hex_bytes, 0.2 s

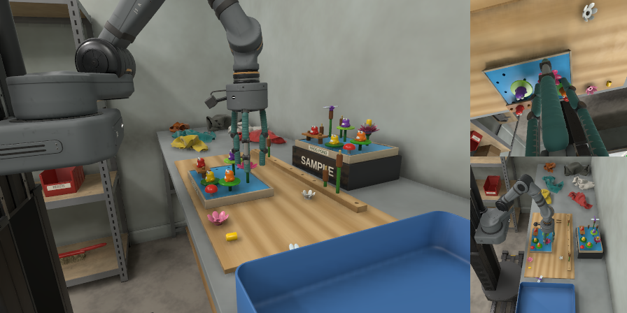R 27 195 651, 0 100 0, 77 0 -64, 59. Base. Camera 279, -1 26 96, 100 5 0

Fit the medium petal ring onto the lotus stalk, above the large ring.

77B82975981281580191A800800800
